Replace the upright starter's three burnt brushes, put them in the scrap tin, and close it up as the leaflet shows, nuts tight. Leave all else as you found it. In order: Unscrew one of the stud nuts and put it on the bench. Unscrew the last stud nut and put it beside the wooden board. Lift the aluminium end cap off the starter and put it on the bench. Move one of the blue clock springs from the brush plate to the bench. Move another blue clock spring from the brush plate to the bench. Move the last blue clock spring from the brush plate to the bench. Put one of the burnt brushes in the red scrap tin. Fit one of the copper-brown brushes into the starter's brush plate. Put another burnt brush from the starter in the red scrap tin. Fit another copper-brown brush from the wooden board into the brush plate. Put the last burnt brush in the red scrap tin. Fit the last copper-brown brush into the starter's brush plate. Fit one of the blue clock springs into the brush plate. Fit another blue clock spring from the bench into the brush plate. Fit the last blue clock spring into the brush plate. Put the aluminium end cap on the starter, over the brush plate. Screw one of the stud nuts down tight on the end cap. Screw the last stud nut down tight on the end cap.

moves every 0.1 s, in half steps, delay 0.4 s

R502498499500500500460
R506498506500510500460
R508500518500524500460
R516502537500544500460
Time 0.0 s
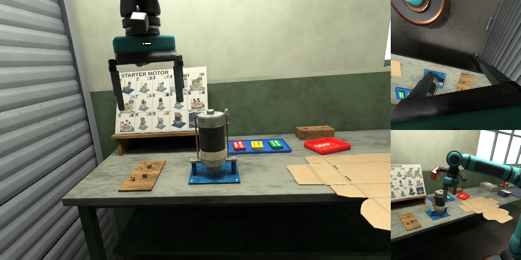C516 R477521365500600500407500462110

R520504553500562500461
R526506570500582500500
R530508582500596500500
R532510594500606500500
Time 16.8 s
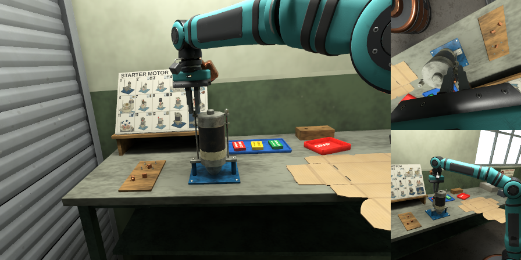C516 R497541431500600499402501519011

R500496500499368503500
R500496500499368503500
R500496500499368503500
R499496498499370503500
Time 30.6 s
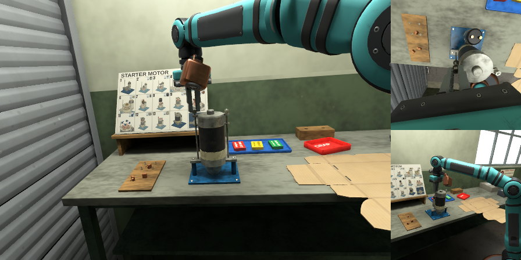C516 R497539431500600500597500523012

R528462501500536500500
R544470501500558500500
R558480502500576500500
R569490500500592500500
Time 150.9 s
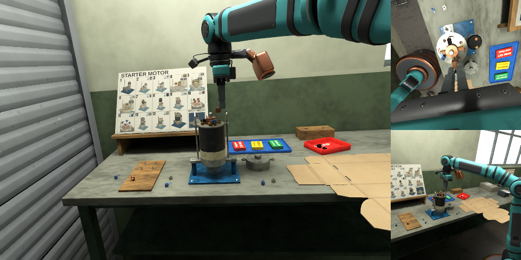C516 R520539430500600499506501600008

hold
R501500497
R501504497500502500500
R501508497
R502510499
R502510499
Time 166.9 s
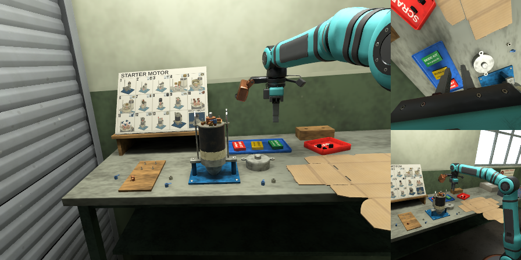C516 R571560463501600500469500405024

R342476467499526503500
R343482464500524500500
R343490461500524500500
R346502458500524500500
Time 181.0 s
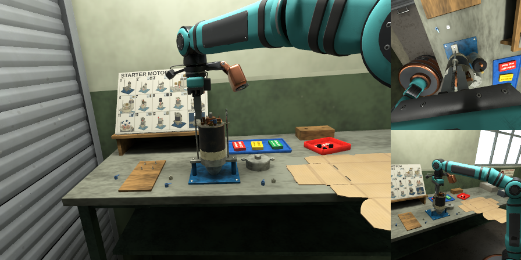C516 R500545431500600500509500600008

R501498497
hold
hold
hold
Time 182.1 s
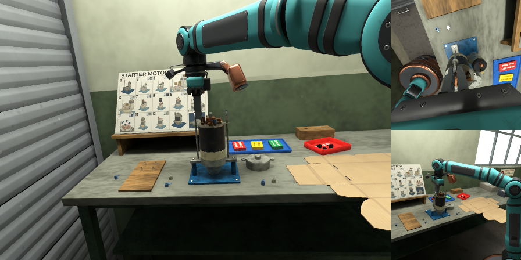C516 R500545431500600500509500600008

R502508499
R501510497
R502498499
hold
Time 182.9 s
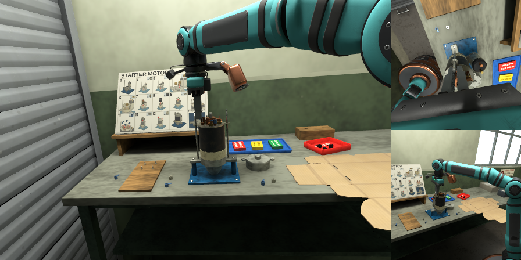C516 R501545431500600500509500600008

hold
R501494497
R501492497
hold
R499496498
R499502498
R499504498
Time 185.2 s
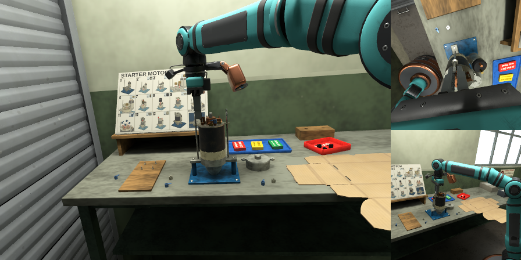C516 R500545431500600500509500600008

R502508499
R502508499
R501510497
R501508497
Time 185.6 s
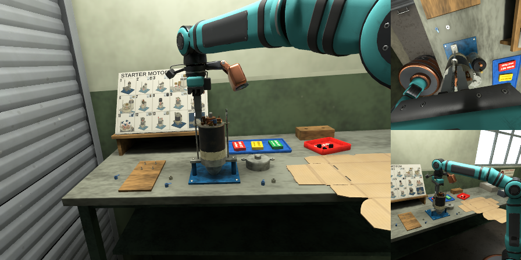C516 R501545431500600500509500600008

hold
hold
R502498499500500500510
R502498499500500500507
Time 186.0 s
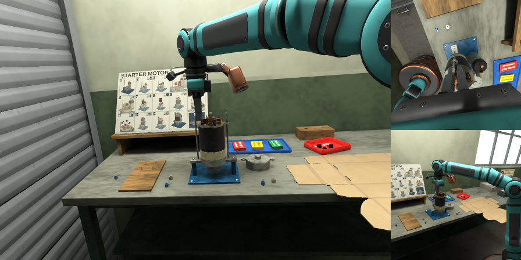C516 R501547431500600500509500600008

R502496499
R501492497
R501488497
R501482497
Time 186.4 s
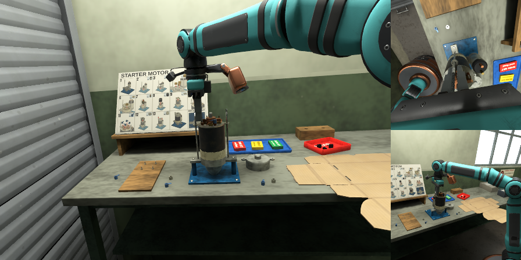C516 R501547431500600500509500600017

R502470499
R502456499
R502446499
R501444497500498500500
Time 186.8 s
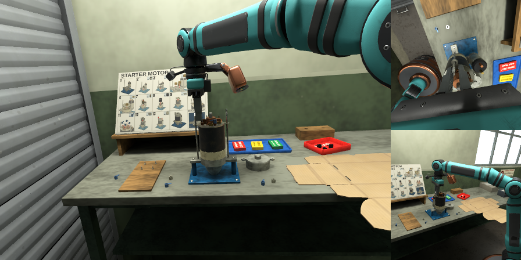C516 R501546431500600500509500600015

R494452494500484500500
R488466491500466500503
R476484486500444500500
R470500483500426500500
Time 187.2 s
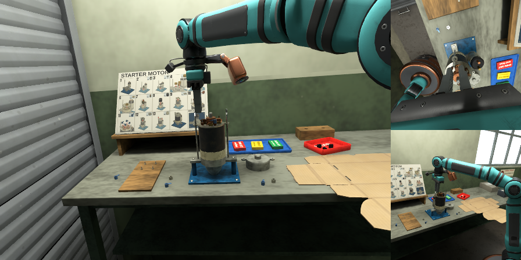C516 R501539431500600500509500600015

R461516479500408500500
R457530476500396500500
R453544473500386500500
R450556473501382502500
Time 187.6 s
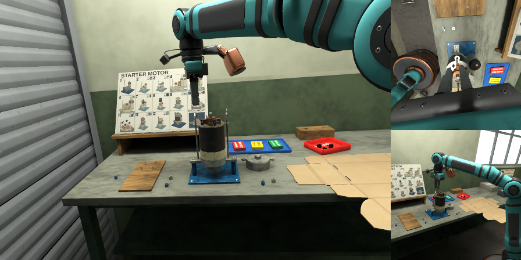C516 R498533430500600500486500599018

R450568473501378502500
R453576473501378502500
R454586475500378500500
R458590478501378502500
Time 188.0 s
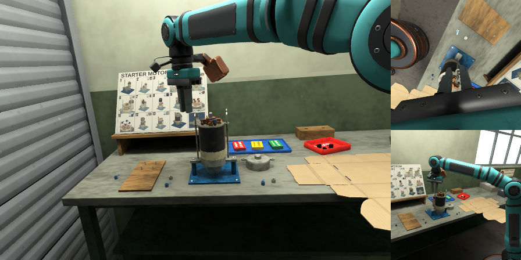C516 R490540426501600500429501570018

R462596480501378502500
R465598483501378502500
R469598485500380500500
R472596491498386501500
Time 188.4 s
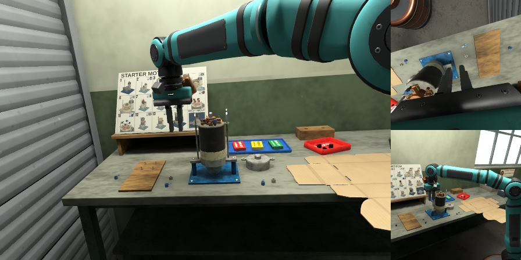C516 R480556421501600500400501493018

R476590493498396501500
R479584496499408503500
R482570496501424502500
R486558499501442502500
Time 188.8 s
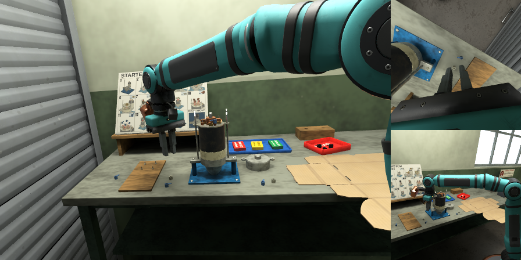C516 R474574418501600500431501427018

R487540501500466500500
R492526502
R497512502
hold
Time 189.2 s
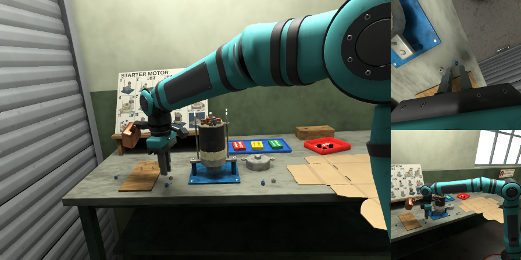C516 R470588418500600500475500403018

R502498499
hold
hold
hold
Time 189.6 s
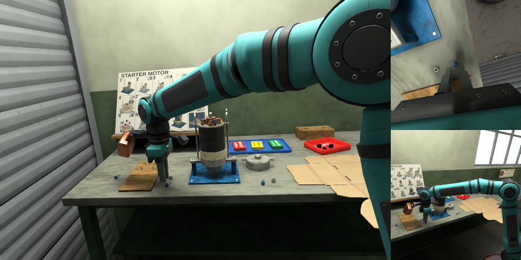C516 R469592418501600500482500402018

hold
R503496501
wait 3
R503504498500496500500
R503512498500492500500
R502520499500492500500
R502522499501494502500
R502520499
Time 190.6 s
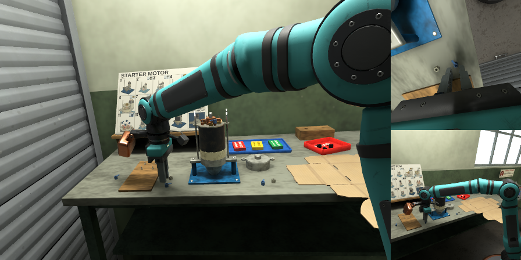C516 R469592419500600500481500402018

R502514499
hold
R502500499
hold
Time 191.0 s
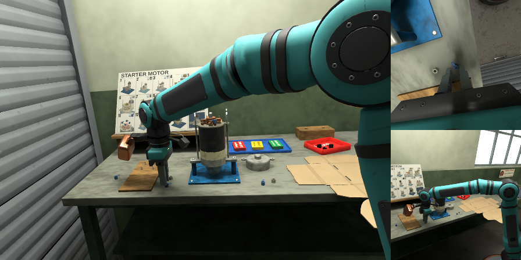C516 R469595418500600500486500401018

R503496498500500500482
hold
R502498499
hold
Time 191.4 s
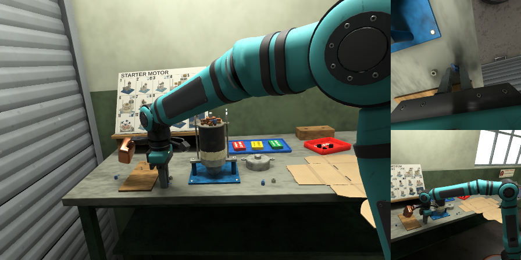C516 R469597419500600500486500401018

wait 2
R502490499
R502480499
R502464499
R503452498500502500500
R508432498500512500500
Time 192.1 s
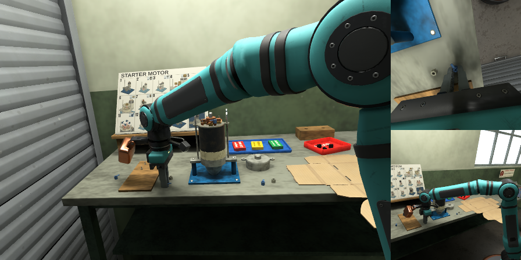C516 R469597418500600500486500401010

R517414497500526500500
R528390501500544500500
R539376501500560500500
R550366504500574500500
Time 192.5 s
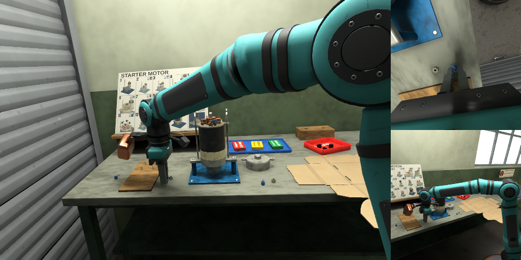C516 R469592418500600500486500401010

R560362505500586500500
R573364512500594500500
R583372518500600500500
R591382523500602500500
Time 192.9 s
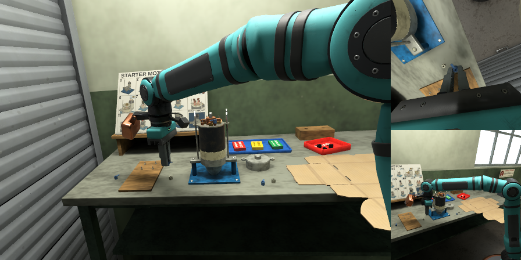C516 R474572419500600500458500409010

R598396528499604498500
R603416532499602498500
R604436538501596497500
R599458538501586497500
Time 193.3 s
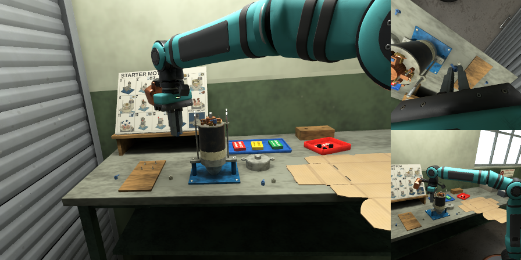C516 R486549421499600500415499448010

R590478539501576497500
R575500532499562498500
R558518525500546500500
R536534515500526500500
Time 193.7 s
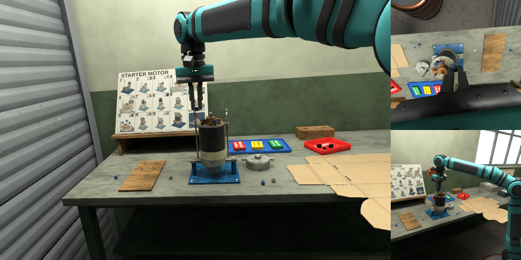C516 R502535426499600500400499500010

R516544507
R505540504
R501532502
R501514502502500499500
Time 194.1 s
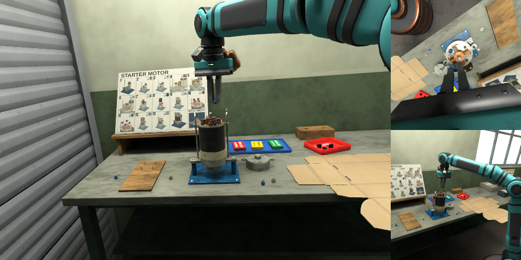C516 R516534433500600499408500540010

R502506499
hold
hold
hold
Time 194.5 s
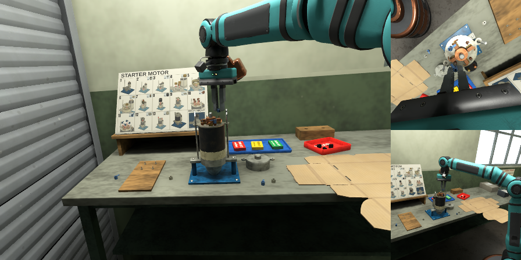C516 R518541434500600500411500545010

hold
R499498498
hold
hold
R501496497
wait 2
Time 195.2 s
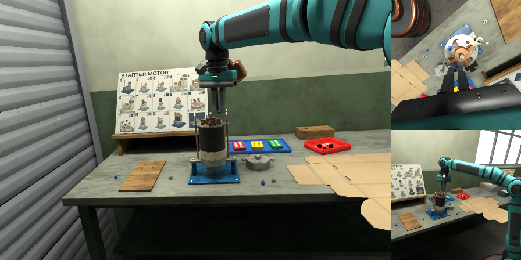C516 R518542434500600500411500545010

R501500497
R501504497
R501508497
R502510499
R500510500
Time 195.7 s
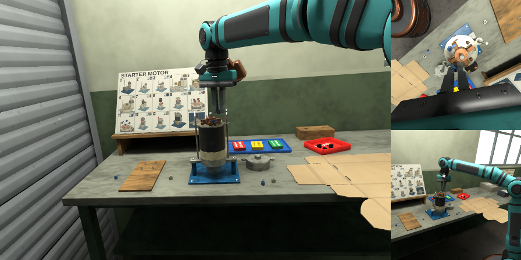C516 R518542434500600500411500545010

R500510500
R501510497
R501512497
R501510497
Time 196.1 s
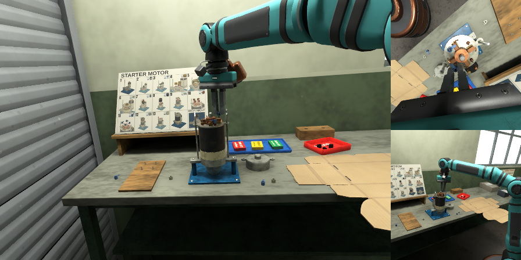C516 R518544434500600500411500545010

R501510497
R502506499
hold
R500502500
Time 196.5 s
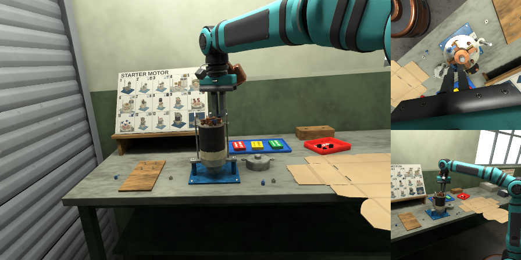C516 R518546434500600500411500545010

hold
hold
R502498499
hold
hold
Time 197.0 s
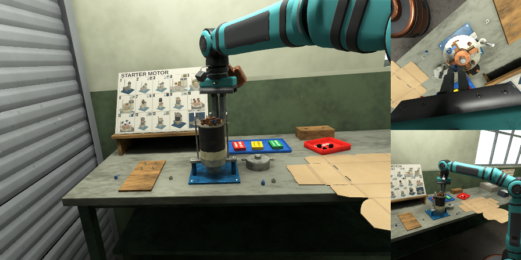C516 R518547434500600500411500545010

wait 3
R501498497500500500510
R499496498500500500505
hold
hold
R502498499
hold
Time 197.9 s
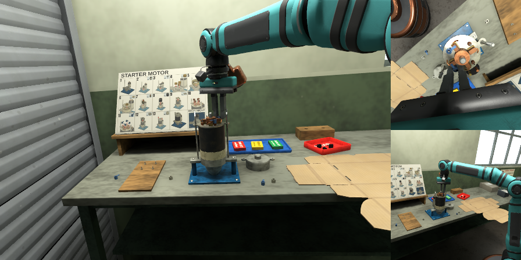C516 R518547434500600500411500545020

hold
hold
R501496497
hold
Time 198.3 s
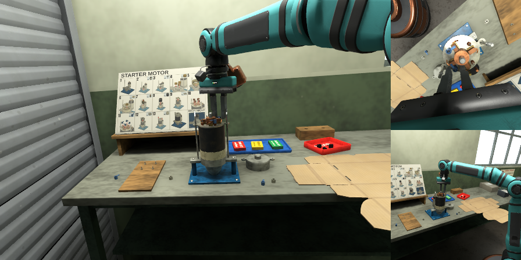C516 R518547434500600500411500545015

R501492497
R501486497
R501474497
R501462497
R501452497
R502446499
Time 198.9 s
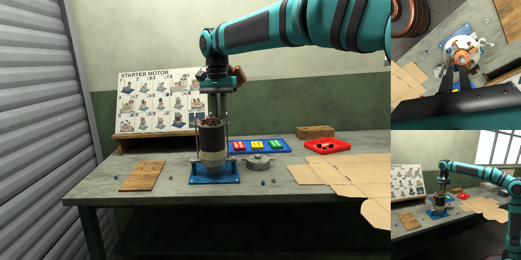C516 R518547434500600500411500545015

R491450500500492500500
R475462505500482500500
R450482509500466500503
R428502515500450500500
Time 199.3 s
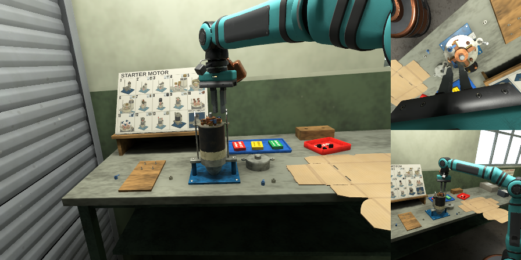C516 R518540434500600500411500545015

R406520516500432500500
R391536515500420500500
R379550513500408500500
R372560512501400502500
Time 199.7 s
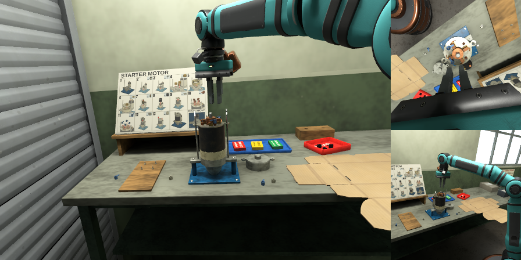C516 R512535435500600500405500533018

R365570509499390503500
R364576507499386503500
R364580503498382501500
R366582502501382502500
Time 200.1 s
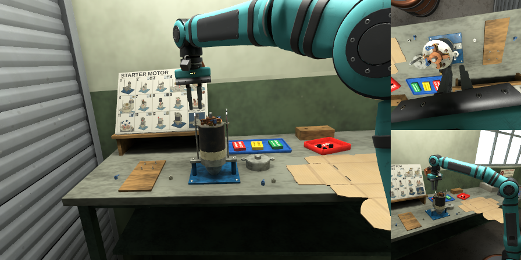C516 R496540438501600500400501490018

R367586499501382502500
R368586498499384503500
R373588498498390501500
R375588498498398501500
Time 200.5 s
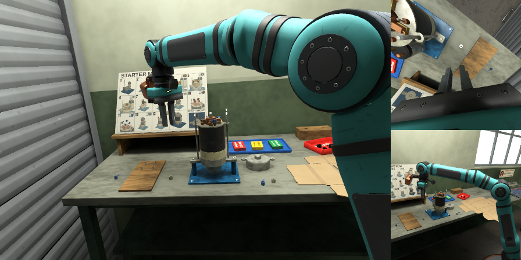C516 R469555440501600500436500423018

R383586496499408503500
R394580495499418503500
R409572493501432502500
R425562494501448502500
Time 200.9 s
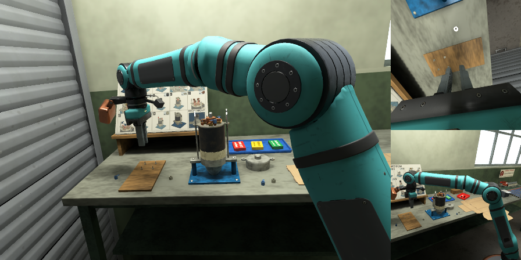C516 R448569439501600500494500400018

R447546495501466502500
R470532496
R486516496500494500500
hold
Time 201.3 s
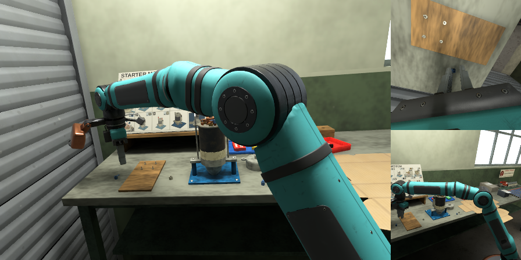C516 R426585438500600500549500413018

R501502497
hold
hold
hold
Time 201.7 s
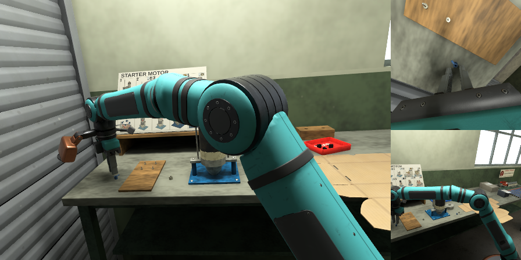C516 R420591438500600500558500419018

hold
hold
R504496500
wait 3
R502504499500498500500
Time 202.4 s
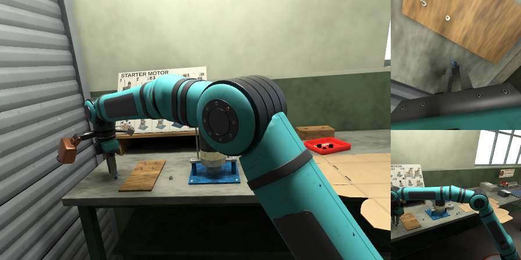C516 R420592438500600500558500419018

R503510501
R503518501498496501500
R504520500
R503518498
R502512499
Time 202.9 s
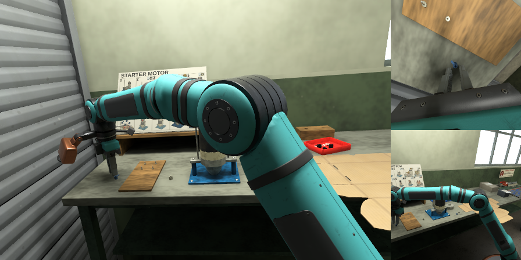C516 R420592438500600500559500419018

hold
R502500499
hold
R503496498500500500482
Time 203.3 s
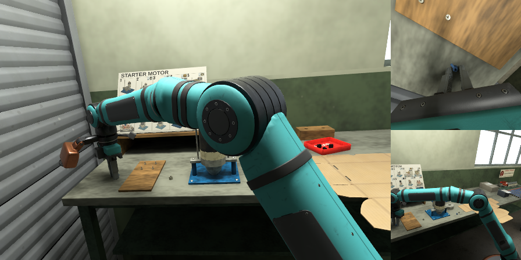C516 R421596438500600499560499420018

hold
hold
hold
hold
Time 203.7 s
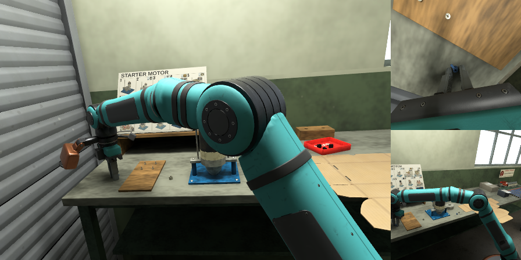C516 R421597438500600499560500420018

hold
R502488499
R502480499
R502464499
R503454498
R519438496501498502500
R538426495501494502500
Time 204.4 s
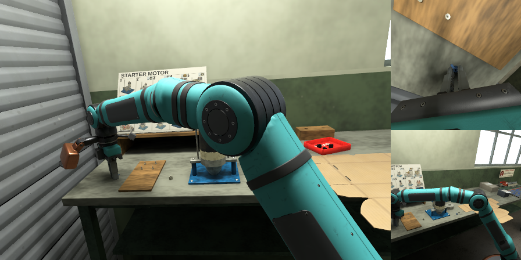C516 R421596438500600499560499420010

R563412490500490500500
R584402485500488500500
R601398485500486500500
R615394484500484500500
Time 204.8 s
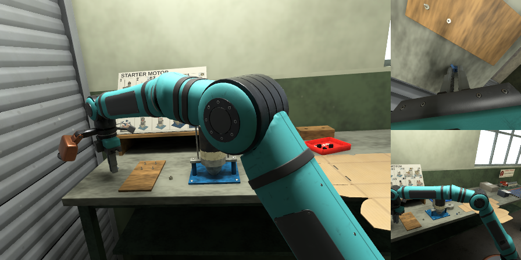C516 R423587438500600500561500421010

R621396483500480500500
R625400483501480497500
R629402481501478497500
R632404482499478498500
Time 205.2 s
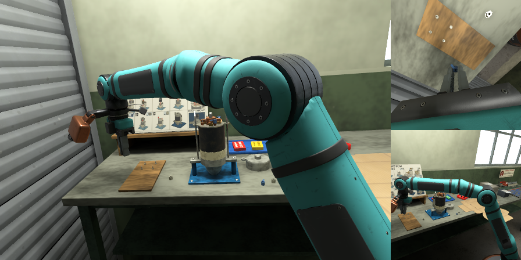C516 R437572436499600500567500425010

R633410481500478500500
R636414481500478500500
R633424481500480500500
R629432481499480498500
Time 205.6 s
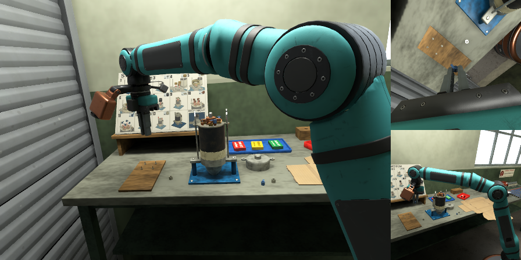C516 R461552432500600500577500436010

R619448484499484498500
R607462486501486497500
R585482489502488499500
R563502490
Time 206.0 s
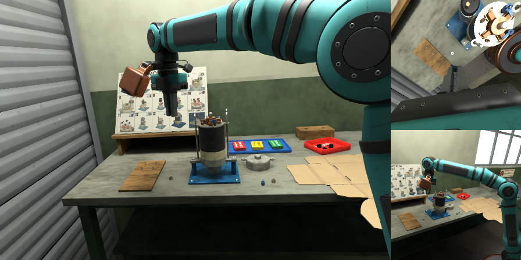C516 R482540430499600500584501446010

R537526493499494498500
R519540496499498498500
R504540495
R499528494
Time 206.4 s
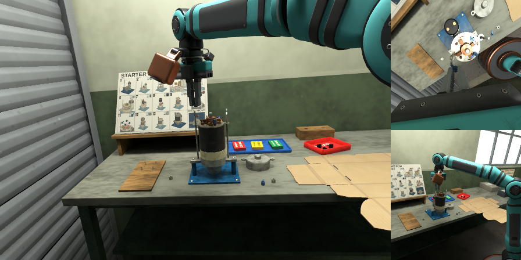C516 R500534428500600500588501453010

R499512494
hold
hold
hold
